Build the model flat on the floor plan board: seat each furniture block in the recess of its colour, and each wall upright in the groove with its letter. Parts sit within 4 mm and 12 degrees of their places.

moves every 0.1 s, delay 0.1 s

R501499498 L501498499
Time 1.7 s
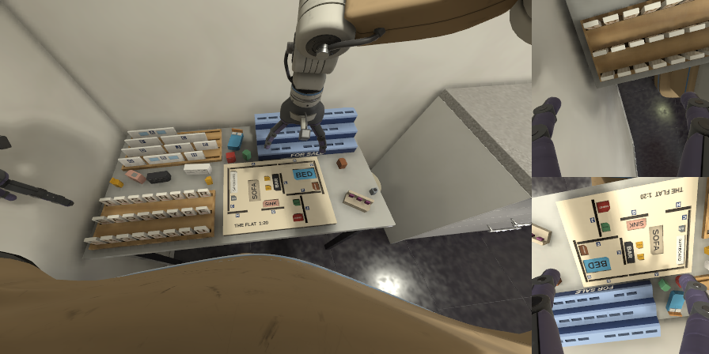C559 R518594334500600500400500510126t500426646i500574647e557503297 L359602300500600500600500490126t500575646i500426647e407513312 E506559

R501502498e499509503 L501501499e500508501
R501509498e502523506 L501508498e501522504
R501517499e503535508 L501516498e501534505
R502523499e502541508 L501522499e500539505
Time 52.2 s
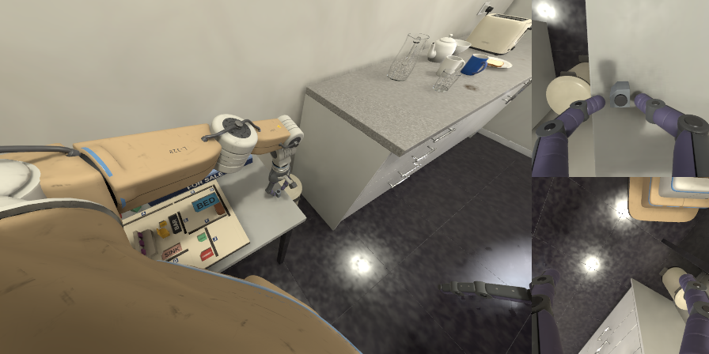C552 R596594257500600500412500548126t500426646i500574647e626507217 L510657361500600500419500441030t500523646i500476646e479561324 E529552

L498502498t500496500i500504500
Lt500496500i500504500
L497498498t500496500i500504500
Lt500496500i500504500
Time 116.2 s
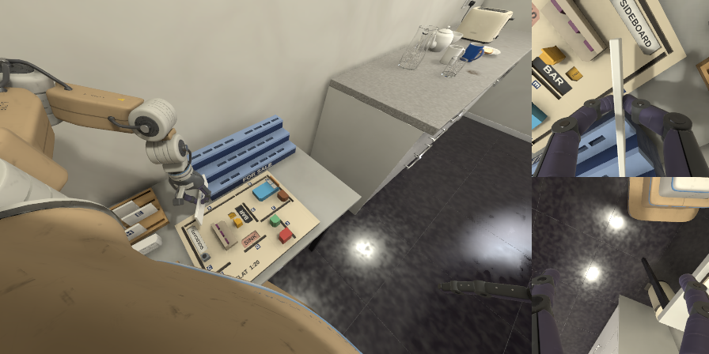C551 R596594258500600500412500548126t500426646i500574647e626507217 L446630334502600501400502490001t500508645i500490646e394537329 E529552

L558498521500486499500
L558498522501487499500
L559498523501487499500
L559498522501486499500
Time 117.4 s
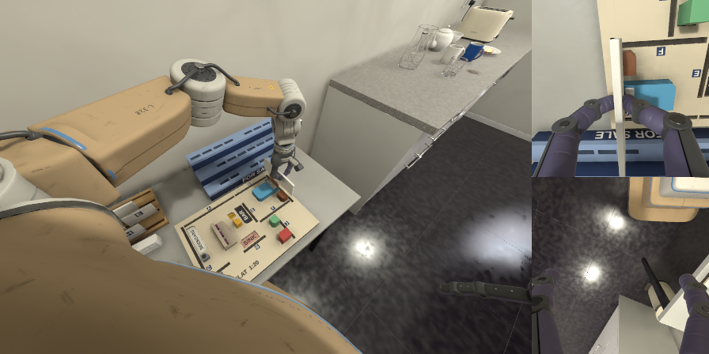C552 R596594257500600500412500548126t500426646i500574647e626507217 L514632361503600502420504439001t500508645i500490646e466541337 E529552

L501525502501499500500
L499526501
L498519500
L498512499
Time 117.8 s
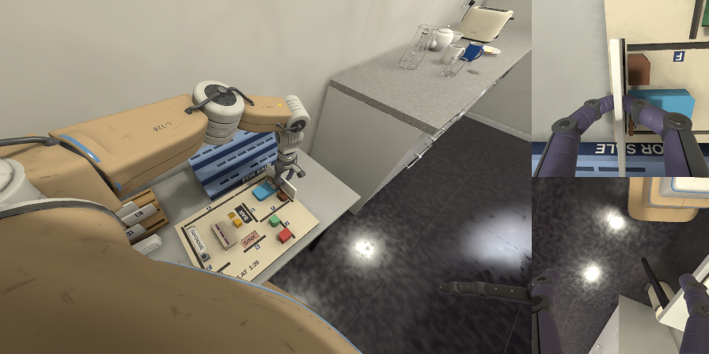C552 R596594257500600500412500548126t500426646i500574647e626507217 L516643362502600503421504438001t500508645i500490646e474548332 E529552

L498505499
hold
hold
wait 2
L497498498
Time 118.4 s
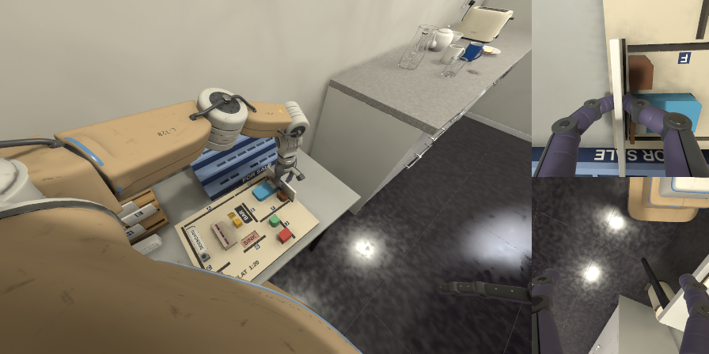C552 R596594257500600500412500548126t500426646i500574647e626507217 L516646362503600503421504438001t500508645i500490646e475551331 E529552

L495498498
hold
hold
hold
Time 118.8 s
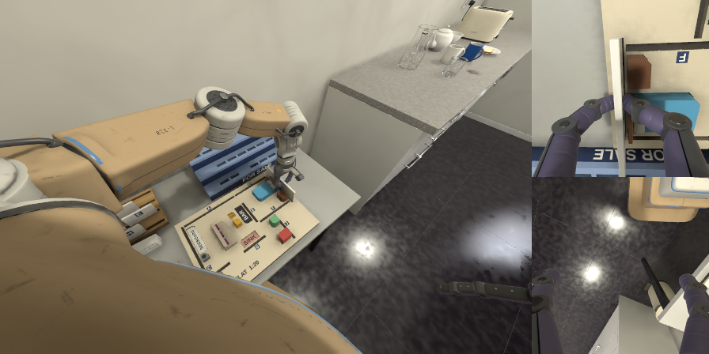C552 R596594257500600500412500548126t500426646i500574647e626507217 L515645362503600503421504438001t500508645i500490646e474551331 E529552

L497499498
L497500498t500476485i500539473
L497501499
L498501499
L498501498
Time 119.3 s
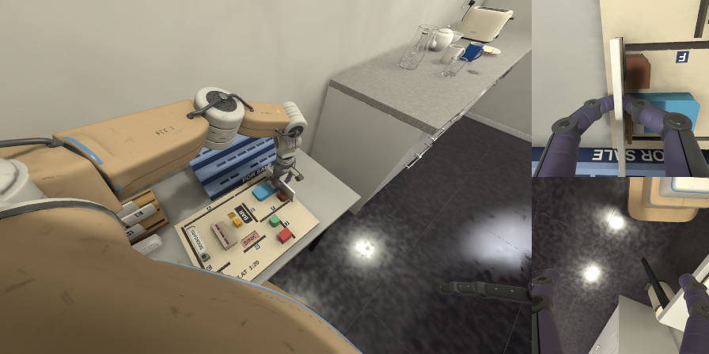C552 R596594257500600500412500548126t500426646i500574647e626507217 L515646362503600503421504438001t500508645i500490646e474551331 E529552

L498502498
L498503499
L498504499
hold
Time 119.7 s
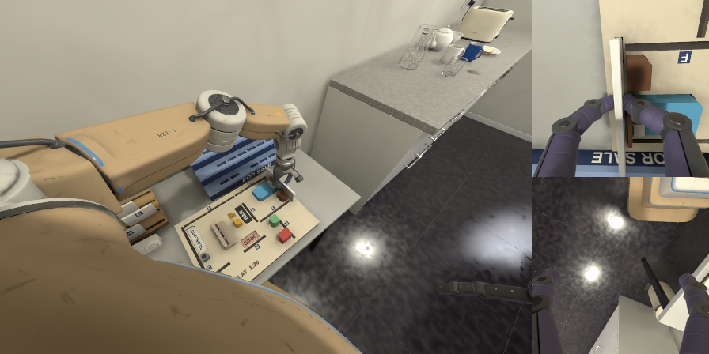C552 R596594257500600500412500548126t500426646i500574647e626507217 L515648362503600503421504438001t500508645i500490646e474552331 E529552

hold
L497499498
hold
hold
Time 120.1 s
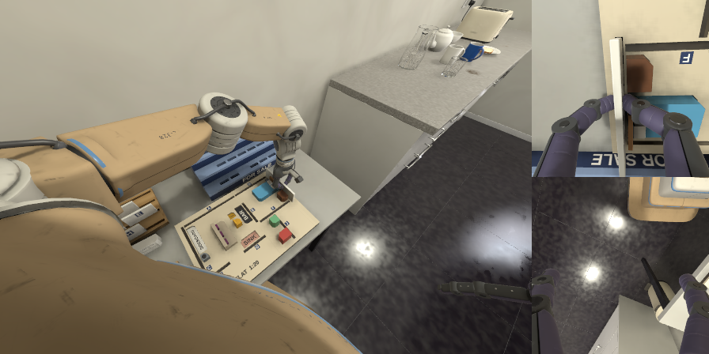C551 R596594257500600500412500548126t500426646i500574647e626507217 L515648362503600503421504438001t500508645i500490646e474553330 E529552

Lt500481490i500531482
Lt500493497i500512495
Lt500501500i500499500
Lt500503500i500497500
Lt500505500i500495500
Lt500515500i500487500
hold
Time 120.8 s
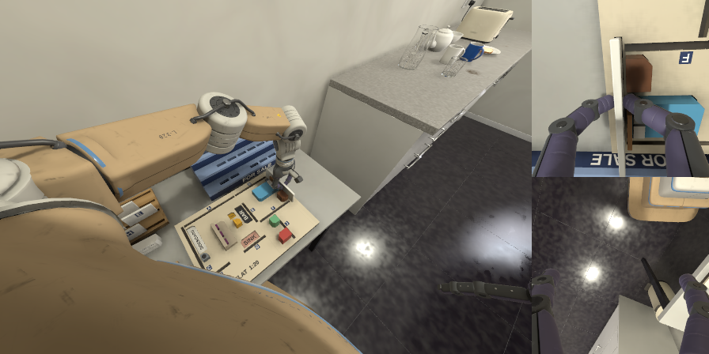C552 R596594257500600500412500548126t500426646i500574647e626507217 L515649362503600503421504438010t500512645i500486646e474553330 E529552

Lt500509500i500492500
hold
hold
L498497499
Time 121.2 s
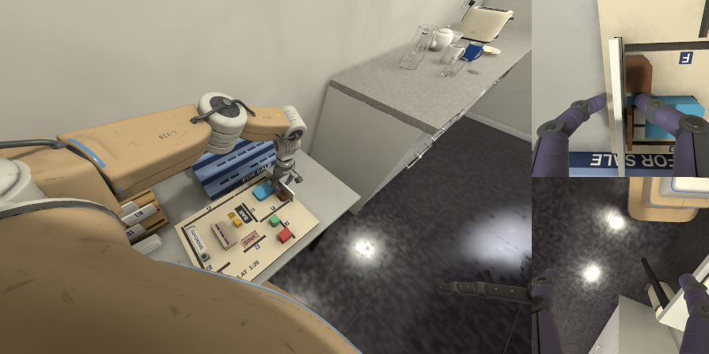C551 R596594257500600500412500548126t500426646i500574647e626507217 L515649362503600503421504438031t500524645i500476646e474553330 E529552

L498491498
L497483498
L494478498500499500500
L488478496500497500500
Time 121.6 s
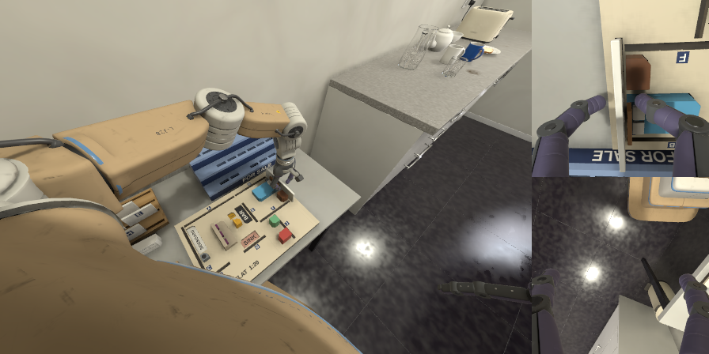C552 R596594257500600500412500548126t500426646i500574647e626507217 L514644362503600504421504438031t500524645i500477646e471549333 E529552

L476485492500494500500e470488517
L464493488500491500500
L452498484499487500500
L442499482499484500500
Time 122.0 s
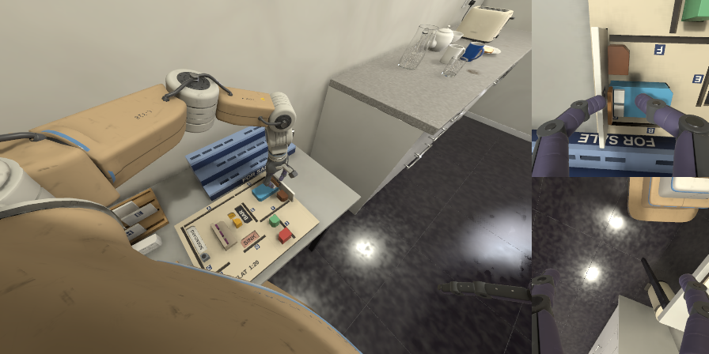C552 R596594257500600500412500548126t500426646i500574647e626507217 L506639359502600505427505432031t500524645i500477646e459546339 E529552

L438499480499483500500
L435499479498482500500
L436499479498481501500e443498496
L438500479499482501500
